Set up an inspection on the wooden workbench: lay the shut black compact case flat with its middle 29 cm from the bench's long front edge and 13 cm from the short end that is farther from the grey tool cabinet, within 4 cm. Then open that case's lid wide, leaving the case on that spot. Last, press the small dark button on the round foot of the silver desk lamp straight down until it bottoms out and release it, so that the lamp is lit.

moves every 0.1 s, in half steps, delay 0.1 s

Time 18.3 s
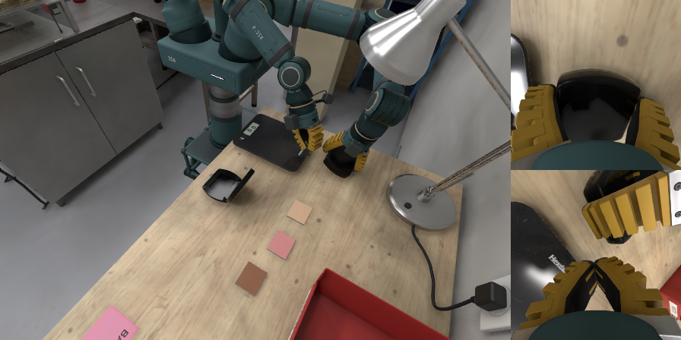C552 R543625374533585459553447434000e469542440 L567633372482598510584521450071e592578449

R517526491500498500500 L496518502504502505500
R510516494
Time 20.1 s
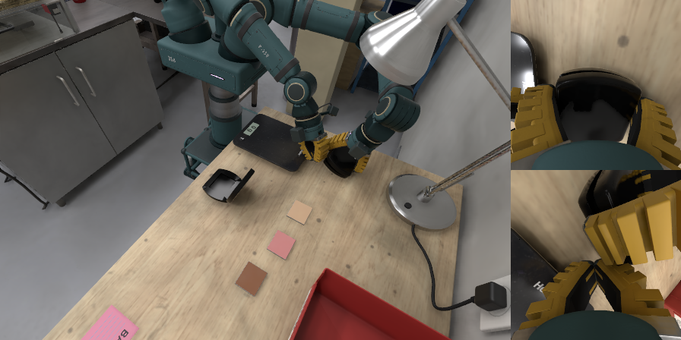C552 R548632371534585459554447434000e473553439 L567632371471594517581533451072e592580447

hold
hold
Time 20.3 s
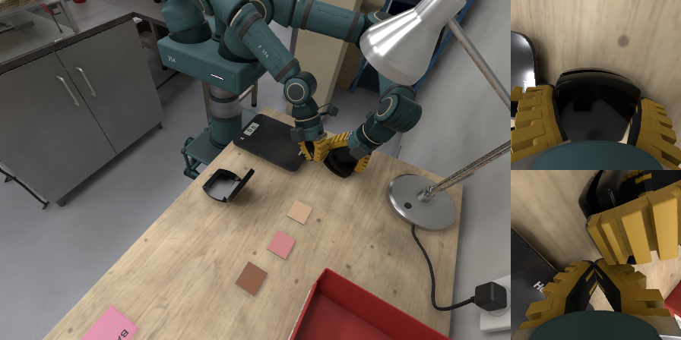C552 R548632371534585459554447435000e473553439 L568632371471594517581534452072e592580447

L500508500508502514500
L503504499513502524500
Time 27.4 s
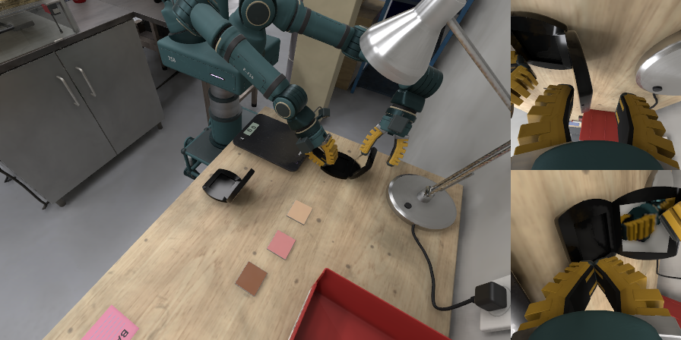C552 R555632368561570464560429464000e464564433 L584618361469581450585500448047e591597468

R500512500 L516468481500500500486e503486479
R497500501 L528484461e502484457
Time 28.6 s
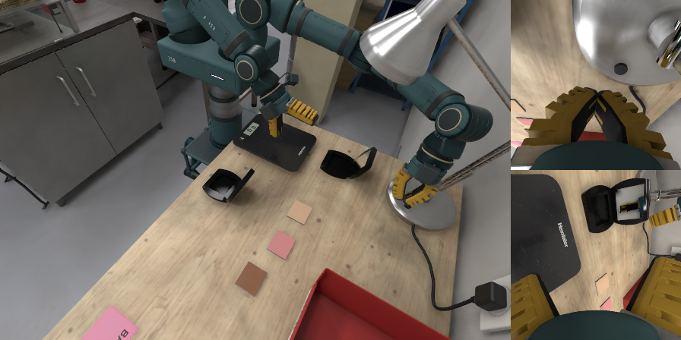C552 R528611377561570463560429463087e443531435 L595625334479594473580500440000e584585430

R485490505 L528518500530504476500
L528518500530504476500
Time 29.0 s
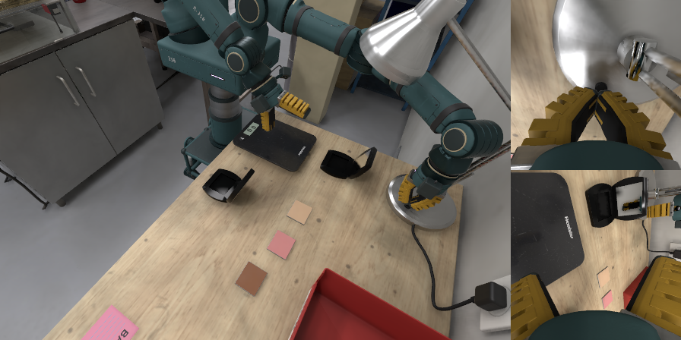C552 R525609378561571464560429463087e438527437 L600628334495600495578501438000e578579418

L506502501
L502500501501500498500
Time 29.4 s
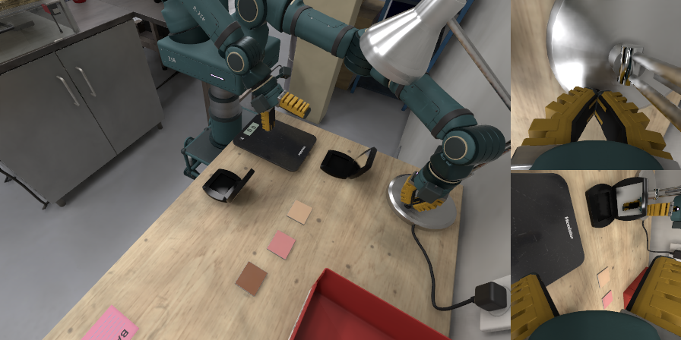C552 R525608378561571464560429463087e438527436 L602629334499600500578501437000e575578414

hold
R501500503 L499500502
hold
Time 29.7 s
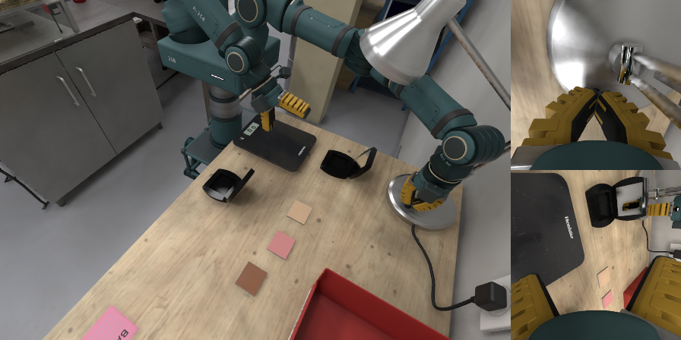C552 R525608378561571464560429463087e438527436 L602629334499600500578501437000e575578414

hold
hold
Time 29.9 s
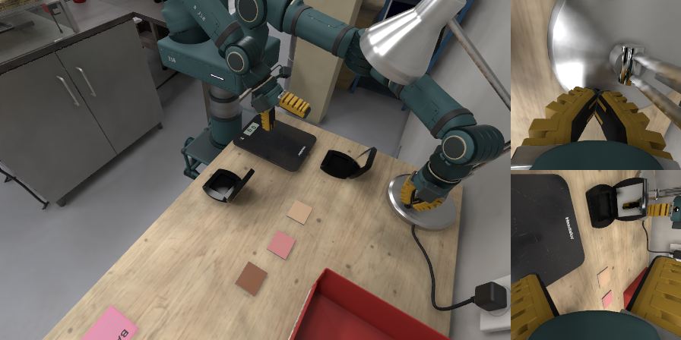C552 R525608378561571464561429463087e438527437 L602629334499600500578501437000e576578414

L500510500
L500518500
L500518500
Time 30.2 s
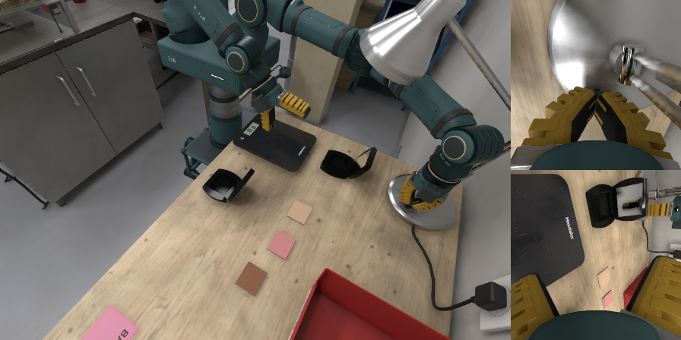C552 R525608378561571464561429463087e438527437 L602630334499600500578501437000e576578414

L498514499
L498512499
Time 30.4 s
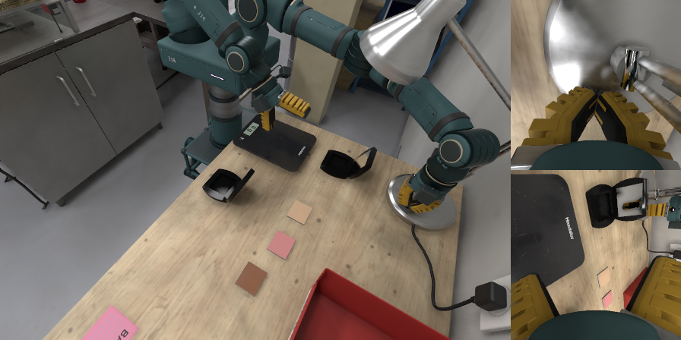C552 R525608378561571464561429463087e438527437 L602632334499600500578501437000e575579414

L500510500e497514501
L500510500
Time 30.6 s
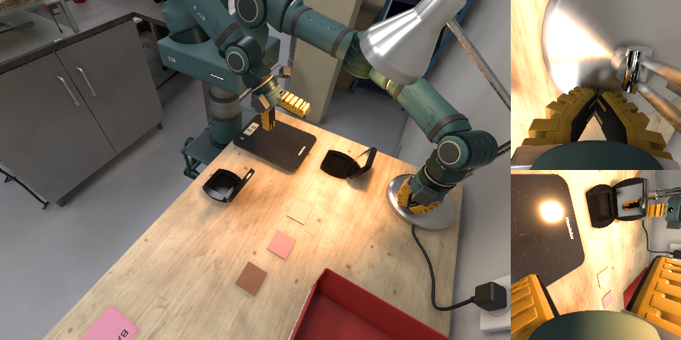C552 R525608379561571464561429463087e438527437 L602632334499600500578501437000e575579414

hold
L500504500
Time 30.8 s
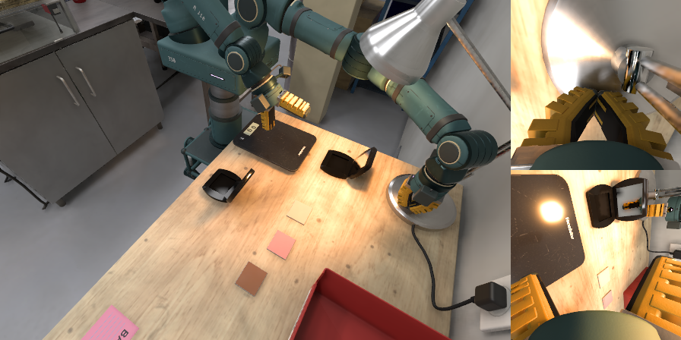C552 R525608379561571464560429463087e438527437 L602632334499600500578501437000e575581414

L500496500
L500486500
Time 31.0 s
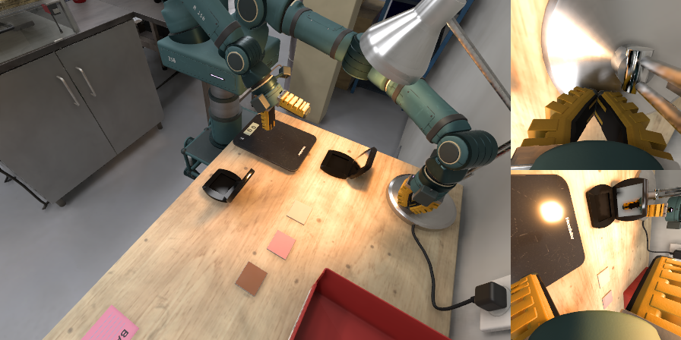C552 R525608379561571464561429463087e438527437 L602632334499600500578501437000e575581414

L497478501497500501510
L488478497489498507500
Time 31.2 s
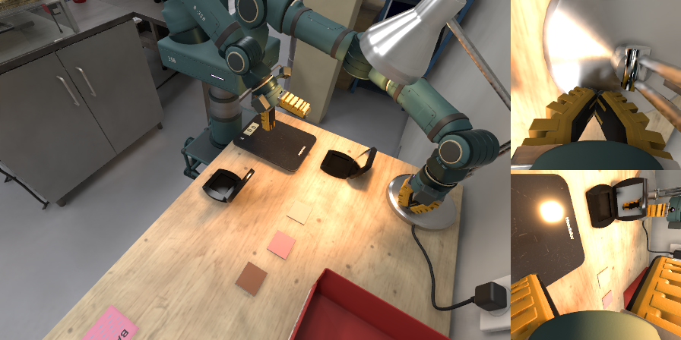C552 R525609378561571464561429463087e438527437 L602631334499600500578501437000e575580414

L481484493479496516532
L477488491474496520500
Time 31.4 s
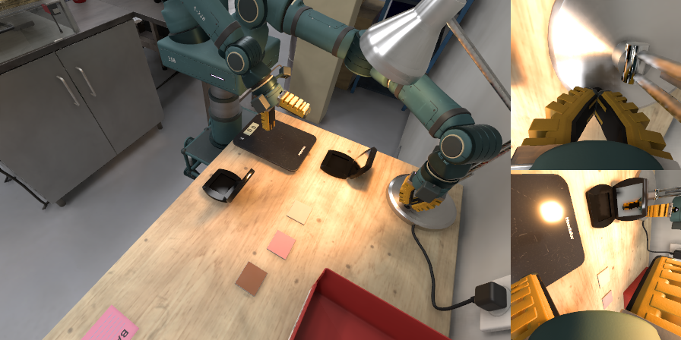C552 R525608378561571464561429463087e438527437 L601629334497600497578500437000e577579416

L475490492473498521532
L473488491472498523500e519530539
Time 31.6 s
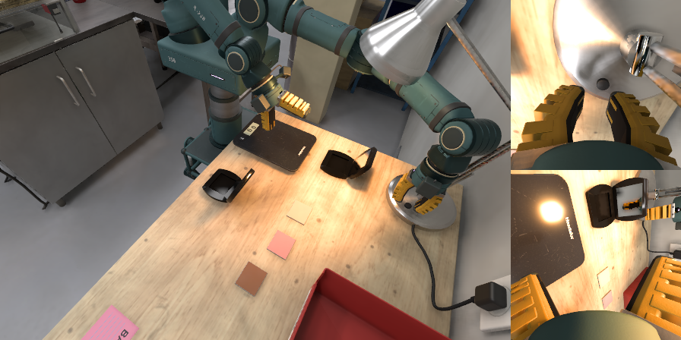C552 R525608378561571464561429463087e438527437 L598627333491599488579500438033e580580420

L473488491472496520515
R500500500 L475490492472496520500
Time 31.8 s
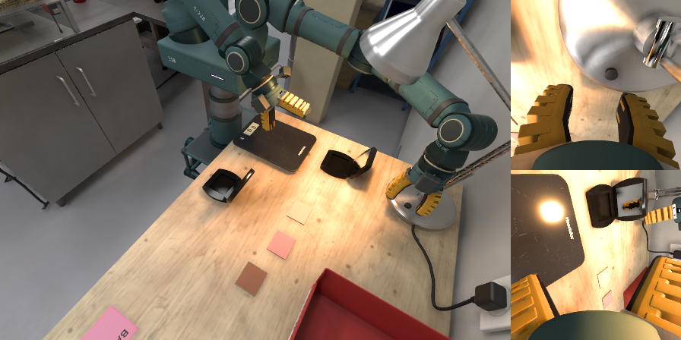C552 R525608378561571464561429463087e438527437 L595626332483596477579500439049e582583424

L475490492473496521516
L475488492473496521500
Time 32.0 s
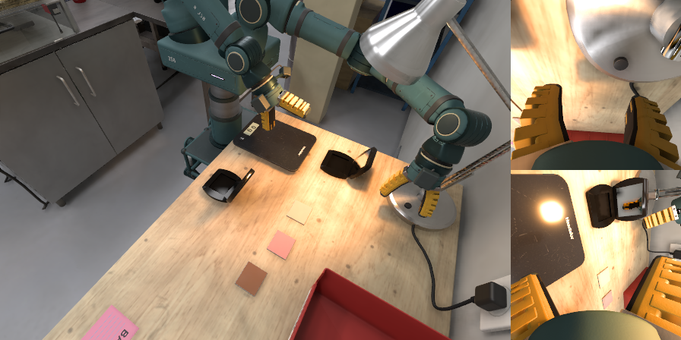C552 R525608378561571464561429463087e438526437 L592625331476591467580499440065e584586428

L476488490474496520500
L485492494484498511500
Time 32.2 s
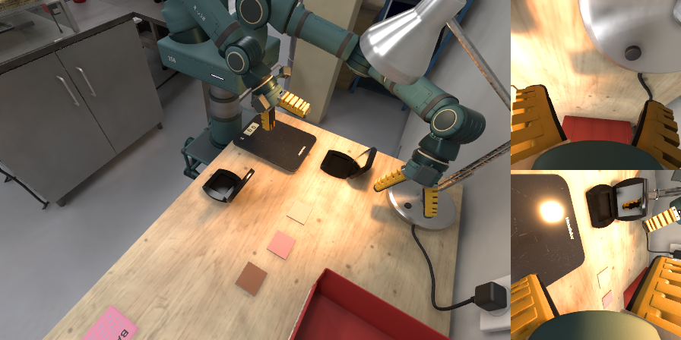C552 R525608378561571464561429463087e438526437 L589623330470586458581500442080e585590432

hold
hold
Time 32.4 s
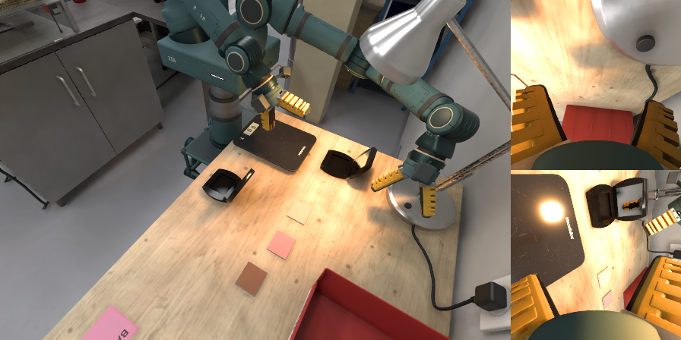C552 R525608378561571464561429463087e438526437 L588622329466581452582500442081e585592434

hold
hold
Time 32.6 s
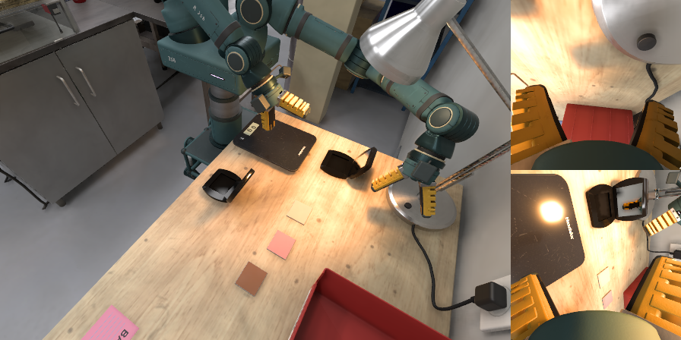C552 R525608378561571464561429463087e438526437 L588622329466581452582500442081e585592434

hold
hold
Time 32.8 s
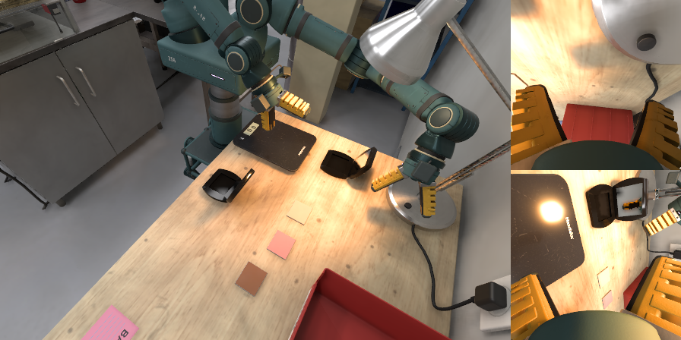C552 R525608378561571464561429463087e438526437 L588622329466581452582500442081e585592434

hold
hold
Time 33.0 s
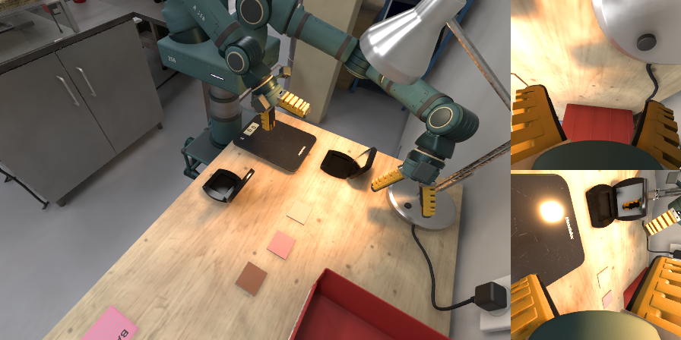C552 R525608378561571464561429463087e438526437 L588622329466581452582500442081e585592434

hold
hold
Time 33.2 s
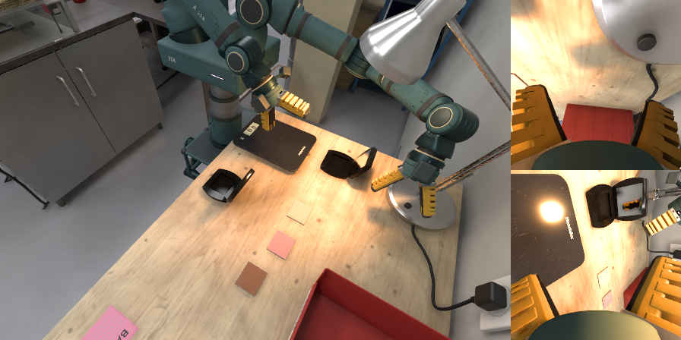C552 R525608378561571464561429463087e438526437 L588622329466581452582500442081e585592434

done
